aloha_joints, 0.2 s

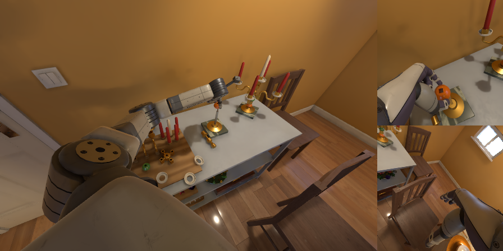R joints 57 79 -30 117 -104 86 -148, 489 -391 1202, 0 0 -100, 100 0 0, 96, tips 15 -12 123, 21 106 124, 4 106 125, -13 107 122, -28 104 102. L joints 52 43 -47 86 23 -84 100, 688 354 1002, 34 -17 -93, -43 -90 1, 24, tips 15 -17 124, 15 -67 124, 7 -45 63, -10 -43 56, -22 -42 51. Torso joints 775. Base. Head 42 47. Camera 110 53 1487, 51 46 -73, 67 -74 0
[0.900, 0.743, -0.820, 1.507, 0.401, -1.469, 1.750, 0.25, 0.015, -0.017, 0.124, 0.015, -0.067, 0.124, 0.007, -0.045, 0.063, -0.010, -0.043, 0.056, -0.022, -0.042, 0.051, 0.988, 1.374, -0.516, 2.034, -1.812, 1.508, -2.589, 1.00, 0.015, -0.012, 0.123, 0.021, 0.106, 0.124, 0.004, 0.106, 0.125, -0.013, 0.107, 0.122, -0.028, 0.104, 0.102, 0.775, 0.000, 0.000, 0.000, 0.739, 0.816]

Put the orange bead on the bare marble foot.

[0.900, 0.704, -0.833, 1.466, 0.367, -1.469, 1.778, 0.09, 0.016, -0.033, 0.121, 0.017, -0.052, 0.120, 0.007, -0.044, 0.064, -0.010, -0.043, 0.056, -0.022, -0.042, 0.051, 0.988, 1.376, -0.515, 2.038, -1.810, 1.507, -2.586, 1.00, 0.015, -0.012, 0.123, 0.021, 0.106, 0.124, 0.004, 0.106, 0.125, -0.013, 0.107, 0.122, -0.028, 0.104, 0.102, 0.775, 0.000, 0.000, 0.000, 0.739, 0.816]
